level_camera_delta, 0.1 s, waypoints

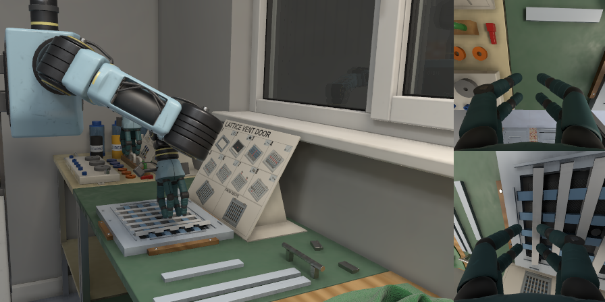R -125 352 1053, 16 95 -28, -40 32 86, 21, tips 19 -19 131, 19 19 131, -19 19 131, -19 -19 131. L -339 285 1523, 0 100 0, 46 0 -89, 21, tips 19 19 131, 19 -19 131, -19 -19 131, -19 19 131. Base. Camera 421, 0 18 98, 100 -3 0

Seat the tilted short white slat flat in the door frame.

R515515507500500500499i500500500m500499499r500500500 L500500501500500500499t500500500i500500500m500500500r500499500 B500500500
